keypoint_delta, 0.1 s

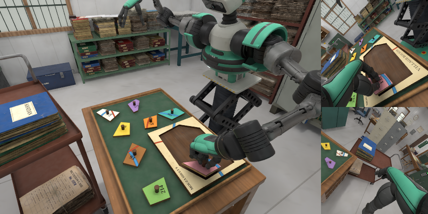R -148 155 1016, 0 100 0, -88 0 -47, 96, tips 15 -12 123, 21 106 124, 4 106 125, -13 107 122, -28 104 102. L 132 436 342, -3 100 1, 49 3 -87, 4, tips 15 -35 124, 23 -51 125, 6 -58 125, -10 -41 62, -21 -40 56. Base. Camera 489, -1 56 83, 100 1 0

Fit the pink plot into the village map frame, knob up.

R500500500 L497505500507500506511501498t500496499i500501500m500503499r500501501l500500500 B500500500
